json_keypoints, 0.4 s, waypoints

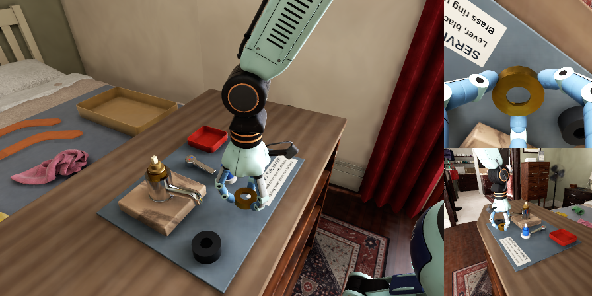R 394 115 57, 0 0 -100, -9 100 0, 45, tips 0 -30 146, 27 15 146, -26 15 146. Base. Camera 198 482 487, 46 -67 -58, -84 -54 -4
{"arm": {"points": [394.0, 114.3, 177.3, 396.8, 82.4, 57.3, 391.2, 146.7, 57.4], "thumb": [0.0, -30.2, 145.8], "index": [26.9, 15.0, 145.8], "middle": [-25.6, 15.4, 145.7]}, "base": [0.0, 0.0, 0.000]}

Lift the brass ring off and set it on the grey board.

{"arm": {"points": [390.1, 112.7, 141.6, 389.7, 88.0, 21.5, 390.6, 137.9, 21.6], "thumb": [0.0, -8.6, 137.2], "index": [2.3, -2.4, 132.7], "middle": [-1.4, 1.7, 133.8]}, "base": [-0.2, -0.1, 0.000]}
